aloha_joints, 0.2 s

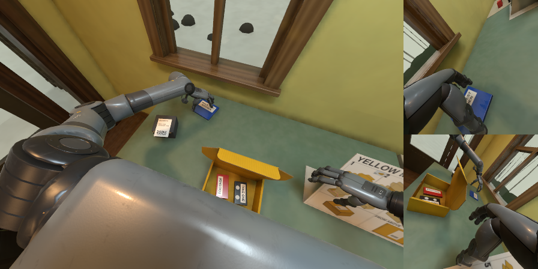R joints -48 65 30 131 108 -58 -60, 333 -358 188, 7 12 -99, 49 86 14, 82, tips 17 -2 124, 28 96 124, 6 96 124, -17 96 121. L joints 31 53 -43 91 76 -47 -25, 607 209 95, 1 -3 -100, -62 79 -4, 96, tips 17 11 122, 28 -100 125, 6 -105 125, -18 -104 121. Torso joints 736. Base. Head 21 60. Camera 114 24 694, 46 18 -87, 36 -93 0
[0.545, 0.921, -0.748, 1.594, 1.324, -0.821, -0.429, 1.00, 0.017, 0.011, 0.122, 0.028, -0.100, 0.125, 0.006, -0.105, 0.125, -0.018, -0.104, 0.121, -0.837, 1.131, 0.532, 2.281, 1.889, -1.019, -1.053, 0.86, 0.017, -0.002, 0.124, 0.028, 0.096, 0.124, 0.006, 0.096, 0.124, -0.017, 0.096, 0.121, 0.736, 0.000, 0.000, 0.000, 0.368, 1.050]

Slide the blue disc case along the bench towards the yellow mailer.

[0.679, 0.755, -0.775, 1.274, 1.389, -0.824, -0.600, 1.00, 0.017, 0.013, 0.122, 0.029, -0.107, 0.123, 0.006, -0.107, 0.125, -0.018, -0.107, 0.121, -0.837, 1.131, 0.532, 2.280, 1.890, -1.020, -1.053, 0.86, 0.017, -0.002, 0.124, 0.028, 0.096, 0.124, 0.006, 0.096, 0.124, -0.017, 0.096, 0.121, 0.736, 0.000, 0.000, 0.000, 0.368, 1.050]
